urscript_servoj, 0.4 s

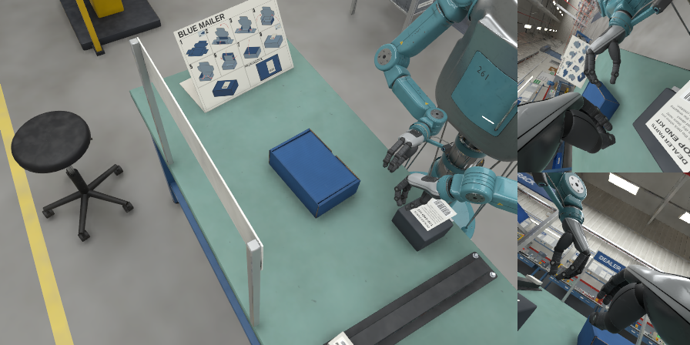R joints 35 20 -83 107 -60 -70 99, 464 23 139, 79 27 -56, 57 1 82, 26, tips 15 26 124, 21 67 126, 4 67 126. L joints 71 47 -75 101 82 -50 -42, 513 144 147, 31 3 -95, -11 99 0, 6, tips 15 -37 125, 21 -58 126, 4 -57 125. Torso joints 352. Base. Camera 1145 448 1135, -27 -49 -83, -88 47 0
servoj([0.6180, 0.3562, -1.4488, 1.8745, -1.0544, -1.2266, 1.7201]) # right
rq_move(186) # right
set_thumb([0.015, 0.026, 0.124]) # right
set_index([0.021, 0.067, 0.126]) # right
set_middle([0.004, 0.067, 0.126]) # right
servoj([1.2418, 0.8255, -1.3097, 1.7612, 1.4324, -0.8762, -0.7265]) # left
rq_move(240) # left
set_thumb([0.015, -0.037, 0.125]) # left
set_index([0.021, -0.058, 0.126]) # left
set_middle([0.004, -0.057, 0.125]) # left
set_torso([0.352])
set_base([0.000, 0.000, 0.0000])

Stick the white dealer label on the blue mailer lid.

servoj([0.6177, 0.3583, -1.4483, 1.8755, -1.0546, -1.2259, 1.7224]) # right
set_index([0.021, 0.067, 0.125]) # right
servoj([1.2421, 0.8237, -1.3106, 1.7613, 1.4300, -0.8769, -0.7238]) # left
set_thumb([0.015, -0.037, 0.124]) # left
set_index([0.021, -0.057, 0.126]) # left
set_middle([0.004, -0.058, 0.125]) # left
set_base([-0.084, 0.079, -0.0030])
